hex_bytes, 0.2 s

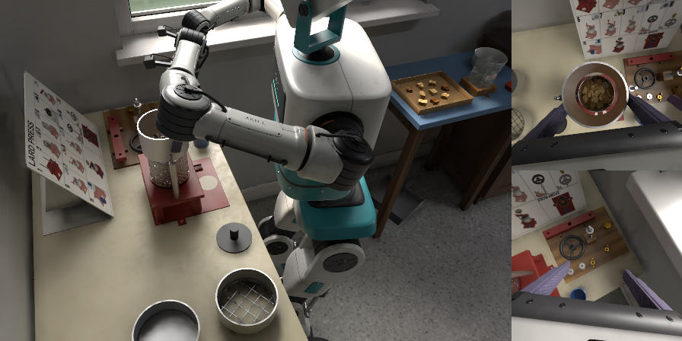R -233 835 1153, -33 94 9, 25 0 97, 128. L -201 765 869, -27 96 -11, -36 0 93, 126. Base. Camera 997, 3 72 69, 100 -4 0

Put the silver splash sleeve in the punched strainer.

8008008008008008000007F07F684D7F48127FC388800800800
